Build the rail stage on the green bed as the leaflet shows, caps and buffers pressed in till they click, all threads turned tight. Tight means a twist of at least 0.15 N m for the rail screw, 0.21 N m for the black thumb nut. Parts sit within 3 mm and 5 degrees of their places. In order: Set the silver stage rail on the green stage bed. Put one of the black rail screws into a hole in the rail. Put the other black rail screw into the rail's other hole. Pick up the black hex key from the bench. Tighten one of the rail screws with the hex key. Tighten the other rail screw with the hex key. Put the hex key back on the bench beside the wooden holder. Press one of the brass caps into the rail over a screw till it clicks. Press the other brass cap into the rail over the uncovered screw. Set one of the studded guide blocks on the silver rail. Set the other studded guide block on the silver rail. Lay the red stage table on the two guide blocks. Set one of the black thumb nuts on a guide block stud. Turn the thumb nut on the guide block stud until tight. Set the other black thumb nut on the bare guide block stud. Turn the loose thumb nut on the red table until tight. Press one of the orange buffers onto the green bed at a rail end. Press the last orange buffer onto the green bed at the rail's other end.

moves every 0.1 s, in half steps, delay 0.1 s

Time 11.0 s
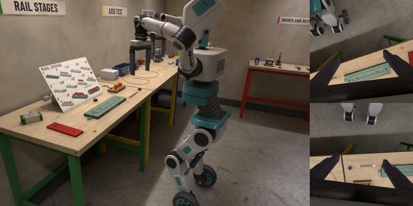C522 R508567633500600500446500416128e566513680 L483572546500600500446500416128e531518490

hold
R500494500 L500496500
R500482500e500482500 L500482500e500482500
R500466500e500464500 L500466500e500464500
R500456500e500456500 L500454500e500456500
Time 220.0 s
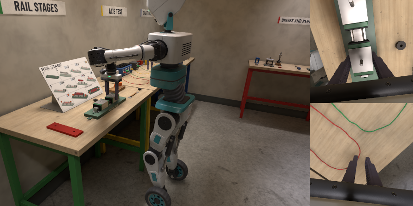C522 R494615743500600500598500522022e569542741 L433633594500600500407500537058e431549521

hold
L502498499
L502474499
L500448500
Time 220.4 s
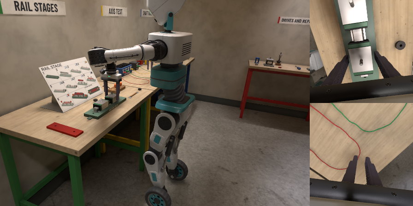C522 R494615743500600500598500522022e569542741 L433633594500600500407500537076e431549521

L500432500
Re500500500 L499430498e505466491
L495436487
L489446474500498500503
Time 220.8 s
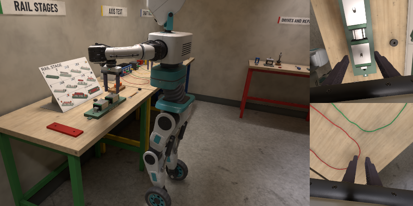C522 R494615743500600500598500522022e569542741 L433619594500600500407500537076e431543519

L482470462500484500500
L477494451500472500500
L470506439500466500500
L466512430500464500500
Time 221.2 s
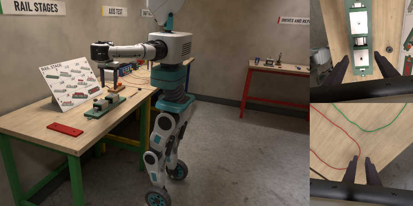C522 R494615743500600500598500522022e569542741 L429612586500600500403500526079e437541511

L466514425499464498500
L465514422499464498500
L462516420498464501500
L462516420498464501500
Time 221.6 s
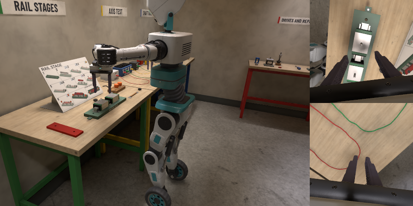C522 R494615743500600500598500522022e569542741 L422615569501600501400501498079e448543499

L463516422498464501500
L463514422498464501500
L463514422500464500500
L463514422500464500500
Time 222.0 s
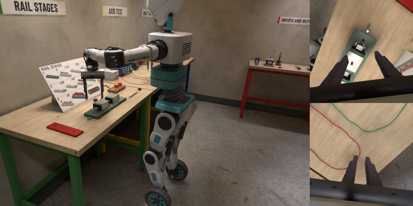C522 R494615743500600500598500522022e569542741 L413618552500600500404500471079e457544491

L463514422499464503500
L463516422499464503500
L464516420498464501500
L462514420498462501500
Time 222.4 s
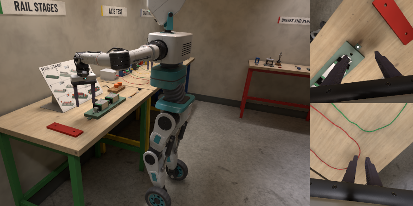C522 R494615743500600500598500522022e569542741 L405621534500600500416500445079e463544488

L463514422500464500500
L464514424500464500500
L464514424498464501500
L466516430498464501500
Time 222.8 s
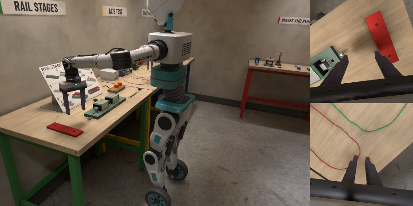C522 R494615743500600500598500522022e569542741 L396625517501600501435501424079e464544488

L470516439498466501500
L476516447498470501500
L481528460499482503500
L486538471
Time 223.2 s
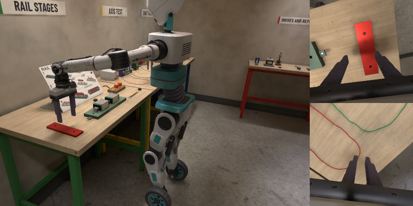C522 R494615743500600500598500522022e569542741 L390628503501600500457501410079e461545489

L493534483
L498522494
L500512500
L501504502500500500500
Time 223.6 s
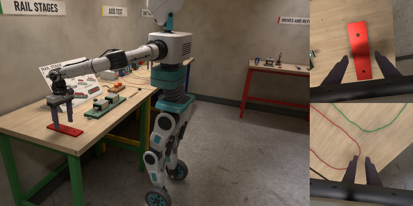C522 R494615743500600500598500522022e569542741 L388635499500600500459500409079e459545490

hold
hold
L500512500
L498524501
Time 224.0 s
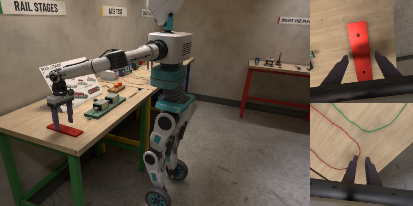C522 R494615743500600500598500522022e569542741 L388636499500600500459500409079e459546490

L498530501
L498528501
L500516500
hold
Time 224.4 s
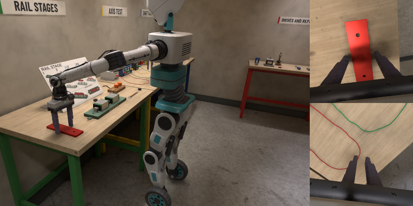C522 R494615743500600500598500522022e569542741 L387642499500600500459500409079e457547492

hold
hold
L500500500500500500460
L500500500500500500460
L500500500500500500460
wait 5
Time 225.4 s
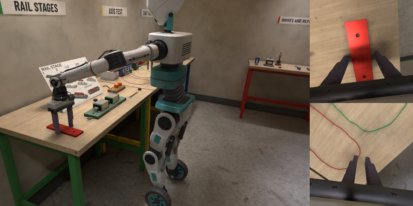C522 R494615743500600500598500522022e569542741 L388642499500600500459500409073e457547492

L500500500500500500460
L500500500500500500490
L500496500500500500490
L500476500500500500490
L502452504500502500500
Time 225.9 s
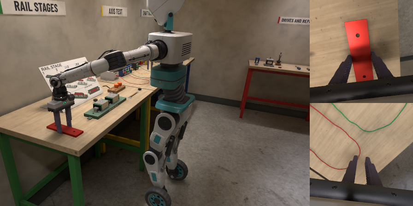C522 R494615743500600500598500522022e569542741 L388642499500600500459500409056e457547492

L509442522500508500500
L521442545500516500500
L533454568500534500500
L539464583500552500500
